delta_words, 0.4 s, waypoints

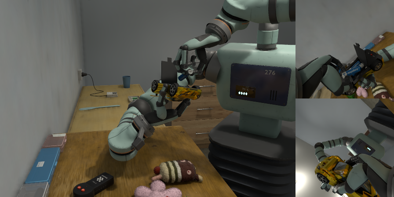R 75 158 634, 28 -95 -10, 89 22 40, 55, tips 11 4 104, 16 72 105, 2 72 105. L 99 122 632, -17 98 -10, 90 20 38, 4, tips 15 -26 90, 16 -48 92, 6 -38 53. Camera 397, 0 27 96, 100 0 0

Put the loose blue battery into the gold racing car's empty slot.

R right 0 tipaway 0 close 15t505552484i500464490m501477495 L down 2 away 1 tipaway 0 close 4t501494498i501506497m500500500
